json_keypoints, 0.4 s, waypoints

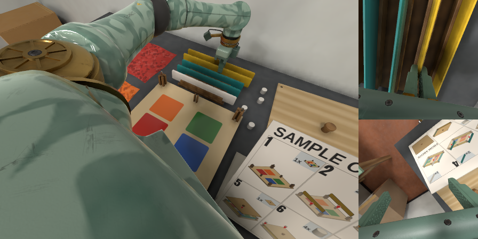R 461 -334 336, 0 0 -100, 0 100 0, 110. L 593 401 51, -1 0 -100, 92 39 0, 5. Base. Head 55 58. Camera 127 56 506, 30 44 -85, 82 -57 0
{"right": {"points": [461.5, -334.0, 456.2, 461.5, -398.9, 336.1, 461.4, -268.9, 336.2]}, "left": {"points": [593.4, 400.5, 170.5, 604.3, 405.6, 50.5, 581.2, 395.9, 50.6]}, "base": [0.0, 0.0, 0.000], "head": [0.961, 1.011]}

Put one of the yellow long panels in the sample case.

{"right": {"points": [461.6, -334.0, 456.1, 461.6, -398.8, 336.1, 461.5, -268.8, 336.2]}, "left": {"points": [590.5, 398.6, 247.2, 599.2, 402.8, 127.2, 580.8, 395.1, 127.2]}}
